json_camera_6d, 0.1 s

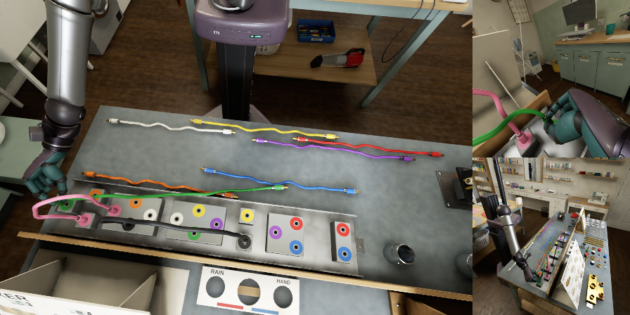R -470 110 565, 26 91 31, -94 31 -15, 2, tips 14 35 123, 17 58 125, 7 45 63, -10 43 55, -22 42 50. Base. Camera 1506, 1 -42 -91
{"arm": {"position": [-0.470, 0.110, 0.565], "rotation": [0.232, 0.258, -0.938, -0.938, 0.314, -0.145], "gripper": 0.002, "thumb": [0.014, 0.035, 0.123], "index": [0.017, 0.058, 0.125], "middle": [0.007, 0.045, 0.063], "ring": [-0.010, 0.043, 0.055], "little": [-0.022, 0.042, 0.050]}, "base": [0.000, 0.000, 0.000]}

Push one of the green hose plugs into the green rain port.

{"arm": {"position": [-0.469, 0.110, 0.565], "rotation": [0.230, 0.258, -0.938, -0.938, 0.314, -0.144], "gripper": 0.000, "thumb": [0.022, 0.068, 0.106], "index": [0.023, 0.025, 0.107], "middle": [0.007, 0.045, 0.063], "ring": [-0.010, 0.043, 0.055], "little": [-0.022, 0.042, 0.050]}, "base": [0.000, 0.000, 0.000]}
